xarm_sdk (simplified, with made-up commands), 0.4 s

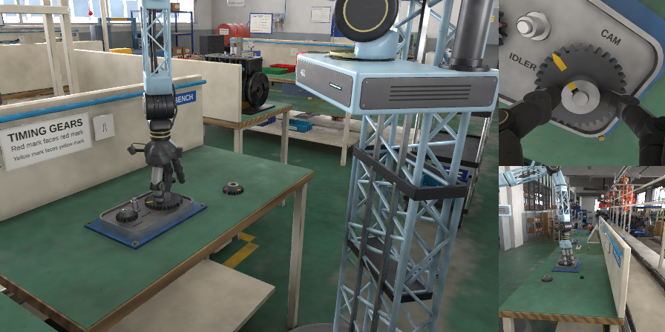R 535 -283 892, 0 0 -100, -29 -96 0, 43, tips 0 -36 176, 30 108 170, 0 31 178, -30 107 171. Camera 496 895 1416, -18 -92 -35, -98 19 2
arm.set_servo_cartesian([534.8, -282.6, 891.9, 179.9, -0.3, -16.9])
arm.set_gripper_position(241)
arm.move_thumb(0.0, -35.9, 176.0)
arm.move_index(30.3, 108.2, 170.1)
arm.move_middle(0.0, 30.6, 178.1)
arm.move_ring(-30.3, 107.1, 170.9)

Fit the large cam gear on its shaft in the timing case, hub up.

arm.set_servo_cartesian([523.9, -288.2, 916.2, 179.9, -0.3, -13.5])
arm.set_gripper_position(379)
arm.move_thumb(0.0, -48.4, 176.1)
arm.move_index(30.3, 118.6, 161.8)
arm.move_middle(0.0, 44.2, 178.1)
arm.move_ring(-30.3, 117.7, 162.9)
